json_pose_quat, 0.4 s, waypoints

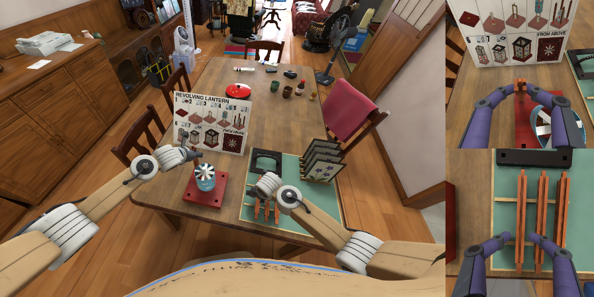R 369 -218 782, 24 -10 -97, -38 -93 0, 30, tips 0 -24 146, 0 23 146. L 561 42 915, 63 -28 -72, -40 -92 0, 11, tips 0 15 145, 0 -12 146. Base. Head -9 51. Camera 91 -12 1506, 62 -10 -78, -16 -99 0
{"right": {"position": [0.369, -0.218, 0.782], "rotation": [0.024, 0.973, -0.190, 0.128], "gripper": 0.030, "thumb": [0.000, -0.024, 0.146], "index": [0.000, 0.023, 0.146]}, "left": {"position": [0.561, 0.042, 0.915], "rotation": [0.077, 0.909, -0.189, 0.364], "gripper": 0.011, "thumb": [0.000, 0.015, 0.145], "index": [0.000, -0.012, 0.146]}, "base": [0.000, 0.000, 0.000], "head": [-0.158, 0.891]}

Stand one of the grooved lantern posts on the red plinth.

{"right": {"position": [0.369, -0.219, 0.783], "rotation": [0.025, 0.973, -0.189, 0.130], "gripper": 0.031}, "left": {"position": [0.560, 0.042, 0.911], "gripper": 0.001, "thumb": [0.000, -0.012, 0.130], "index": [0.000, 0.027, 0.119]}, "head": [-0.172, 0.901]}
